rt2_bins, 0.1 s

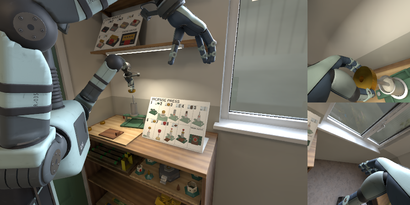R 475 -208 511, 0 0 -100, 100 0 0, 81, tips 13 -10 103, 18 89 104, 3 90 105, -11 90 102. L 378 575 312, 0 0 -100, -22 -98 1, 50, tips 14 -8 105, 20 -70 106, 5 -71 105, -9 -37 46. Base. Camera 297 -560 507, 21 94 -26, 97 -23 -5

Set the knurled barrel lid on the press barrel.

0 128 128 128 128 128 128 0 128 128 128 128 128 128 128 128 128 128 128 128 129 128 127 128 128 128 144 128 128 128 128 128 128 128 128 128 128 128 128 128 128 128
